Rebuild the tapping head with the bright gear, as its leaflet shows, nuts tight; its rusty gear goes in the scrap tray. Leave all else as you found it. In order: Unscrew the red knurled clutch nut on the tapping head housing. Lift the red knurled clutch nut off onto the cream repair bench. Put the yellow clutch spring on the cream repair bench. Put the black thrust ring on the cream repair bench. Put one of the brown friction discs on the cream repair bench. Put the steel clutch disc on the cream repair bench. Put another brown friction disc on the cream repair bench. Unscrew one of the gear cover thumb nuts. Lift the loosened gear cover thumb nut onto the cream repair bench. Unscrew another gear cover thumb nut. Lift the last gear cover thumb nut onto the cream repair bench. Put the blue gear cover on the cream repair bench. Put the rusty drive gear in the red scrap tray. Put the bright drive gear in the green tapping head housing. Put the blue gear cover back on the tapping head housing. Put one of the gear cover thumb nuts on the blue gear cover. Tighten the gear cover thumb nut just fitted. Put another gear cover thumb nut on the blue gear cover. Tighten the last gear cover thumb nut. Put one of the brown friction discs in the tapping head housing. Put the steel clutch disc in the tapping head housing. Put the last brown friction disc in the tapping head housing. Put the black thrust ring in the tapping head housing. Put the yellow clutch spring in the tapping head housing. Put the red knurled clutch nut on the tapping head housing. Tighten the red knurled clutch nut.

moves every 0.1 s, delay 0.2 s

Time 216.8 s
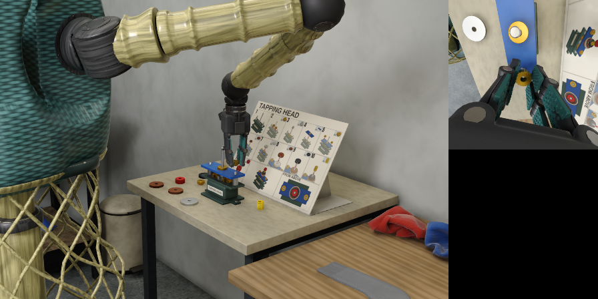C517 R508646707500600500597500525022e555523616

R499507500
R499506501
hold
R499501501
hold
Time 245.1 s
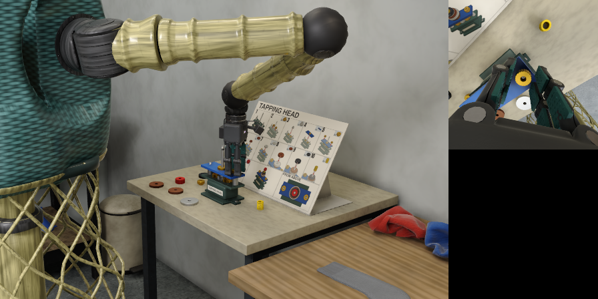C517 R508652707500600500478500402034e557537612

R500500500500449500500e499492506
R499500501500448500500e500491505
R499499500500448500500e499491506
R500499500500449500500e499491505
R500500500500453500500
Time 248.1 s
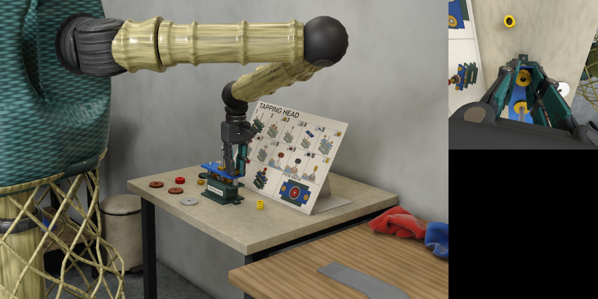C517 R509652707500600500405500470022e557543609

R499499501500552499500
R499499501501552500500e499508496
R499500501501553500500
R499500501501555500500e500509495
R499500501500556500500
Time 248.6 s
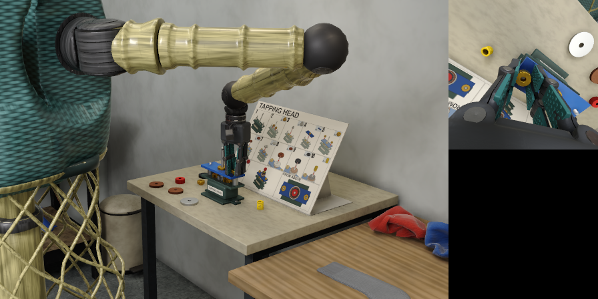C517 R509652707500600500421500561022e557547607

R499500501500554500500
R500499501500538500500e499508496
R502499501500516500500
hold
hold
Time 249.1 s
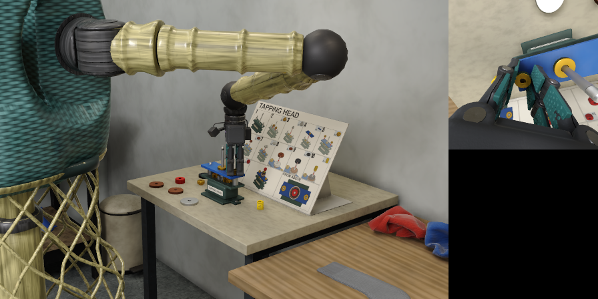C517 R508652707500600500494500600024e556551606

R499498501500523500500
R499498501500545500500e499507498
R499498501500552500500
R499498501500553500500
R499498501500536500500e499506498
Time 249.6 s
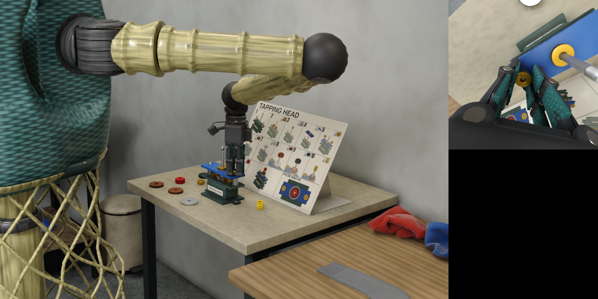C517 R509652707500600500529500596022e556553605

R499498501500517500500
hold
hold
R499498501500501500512
hold
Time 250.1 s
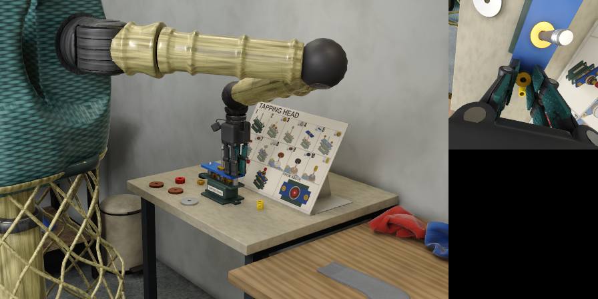C517 R509652707500600499573501569022e556555604

hold
hold
R500500499
R500494499500492500500
R499484500500482500500
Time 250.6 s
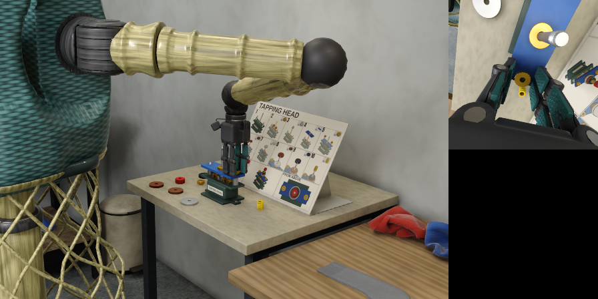C517 R508652707500600500573500568034e556555604

R499470501500471500500
R498458502500462500500e499480494
R495452506500458500500e499479501
R492453512500458500512e501476508
R485464523500458500500e503479526
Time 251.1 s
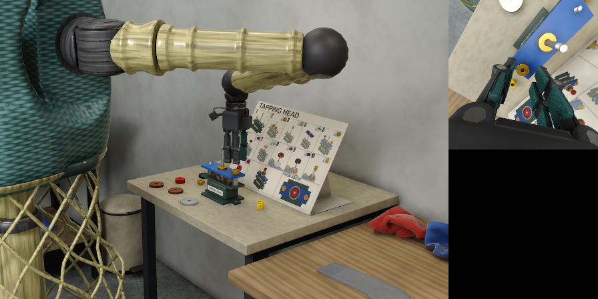C517 R508639707500600500539500592034e556548602

R477479534499458500500e505486545
R473492541499457500500e504492557
R472501543500457500500e501497561
R471505543500458500500e499499561
R471507542500458500500e496500560
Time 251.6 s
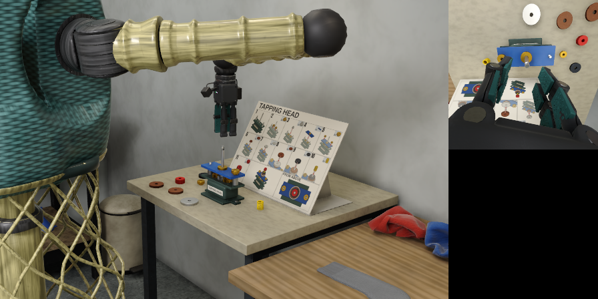C517 R499623721500600500460500592046e557539619

R472512541500458500500e494504556
R474518538501458500500e492508551
R480530529501458500500e492516541
R487541519501458500500e493521531
R493549510500458500500e495523522
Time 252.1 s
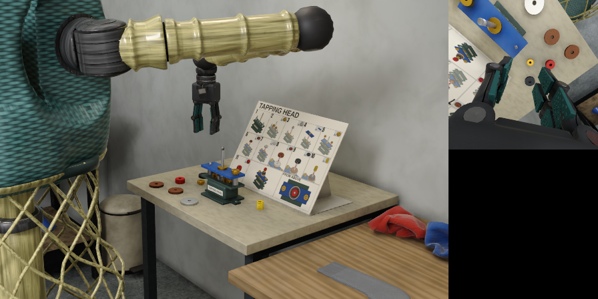C517 R484629744500600499406500534046e554540652

R497550505501458500500e497521515
R499551501501457501500
R500549500500458500500e498520508
R501539499500464500500e497519507
R501526499501473500500
